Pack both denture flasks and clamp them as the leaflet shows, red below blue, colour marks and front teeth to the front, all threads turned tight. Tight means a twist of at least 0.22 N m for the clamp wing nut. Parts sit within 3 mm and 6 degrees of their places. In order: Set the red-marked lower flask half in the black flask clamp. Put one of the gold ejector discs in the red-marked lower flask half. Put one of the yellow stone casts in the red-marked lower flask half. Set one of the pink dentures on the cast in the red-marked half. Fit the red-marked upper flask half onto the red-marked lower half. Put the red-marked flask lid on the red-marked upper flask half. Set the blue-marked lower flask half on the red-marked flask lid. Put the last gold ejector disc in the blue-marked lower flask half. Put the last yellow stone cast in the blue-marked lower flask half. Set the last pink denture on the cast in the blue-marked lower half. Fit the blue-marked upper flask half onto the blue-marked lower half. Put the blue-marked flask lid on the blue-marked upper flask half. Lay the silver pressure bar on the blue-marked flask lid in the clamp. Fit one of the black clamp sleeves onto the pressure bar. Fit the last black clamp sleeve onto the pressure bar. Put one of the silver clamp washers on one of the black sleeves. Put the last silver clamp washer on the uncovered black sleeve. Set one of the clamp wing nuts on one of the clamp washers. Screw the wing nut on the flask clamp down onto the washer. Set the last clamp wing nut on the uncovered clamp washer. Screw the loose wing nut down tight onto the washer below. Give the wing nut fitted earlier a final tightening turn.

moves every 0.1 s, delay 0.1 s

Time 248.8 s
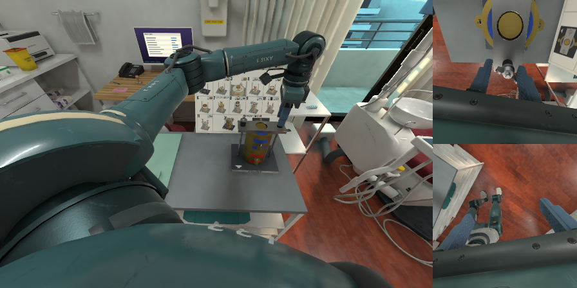C545 R616516247500600500574500433110e599484178 L557579363500600500523500597036e482535351 E542545

hold
hold
hold
L500500500
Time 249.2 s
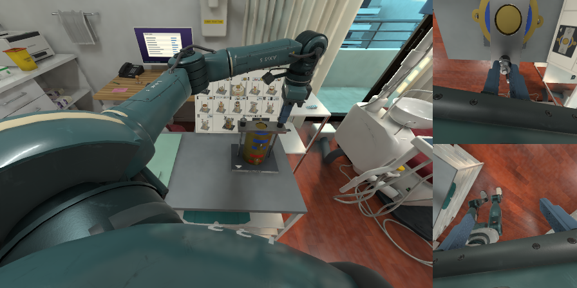C545 R616516247500600500574500433110e599484178 L558579364500600500522500598016e485535350 E542545

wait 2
L500500500500521500500
L500500500500543499500
L500500500500550499500
L500500500500550499500
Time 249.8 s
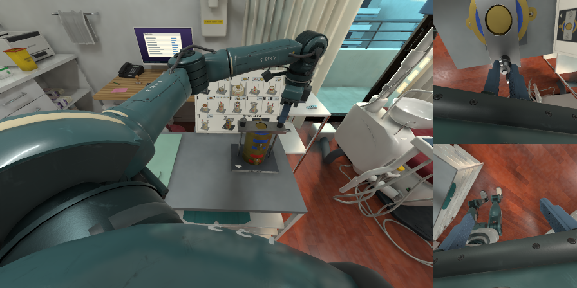C545 R616516247500600500574500433110e599484178 L558579364500600500551500586016e485535350 E542545

L500500500500551499500
L500500500500551499500
L500500500500550499500
L500500500500551499500
